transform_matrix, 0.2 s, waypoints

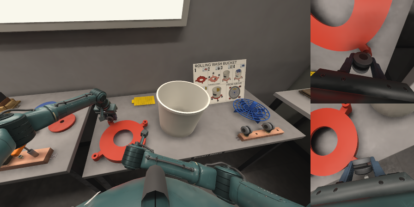R 362 60 75, 43 -4 -90, -5 -100 2, 47. L 596 277 73, 18 0 -98, 5 100 0, 47. Base. Head 0 42. Camera 114 0 629, 74 0 -67, 0 -100 0
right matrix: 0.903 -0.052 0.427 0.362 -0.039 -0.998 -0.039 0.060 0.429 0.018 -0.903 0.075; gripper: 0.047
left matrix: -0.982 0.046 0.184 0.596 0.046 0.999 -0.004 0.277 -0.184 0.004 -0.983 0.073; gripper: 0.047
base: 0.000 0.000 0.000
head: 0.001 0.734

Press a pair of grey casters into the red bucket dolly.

right matrix: 0.905 -0.055 0.423 0.361 -0.039 -0.998 -0.047 0.065 0.425 0.026 -0.905 0.075; gripper: 0.037
left matrix: -0.982 0.046 0.184 0.595 0.047 0.999 -0.002 0.282 -0.184 0.006 -0.983 0.075; gripper: 0.037
head: 0.001 0.732
